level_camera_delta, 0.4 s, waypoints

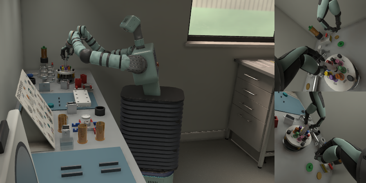R -484 524 2350, 0 100 0, -81 0 -58, 0, tips 14 34 104, 18 45 105, 4 44 104. L -496 531 2215, 0 100 0, 85 0 -53, 11, tips 13 -27 104, 20 -51 105, 5 -50 105. Base. Camera 713, 2 32 95, 100 -6 0

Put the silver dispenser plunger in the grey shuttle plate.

R500500500t500501500i500500499m500500501 L498502500499500500489t500490497i499506498m500504499 B500500500
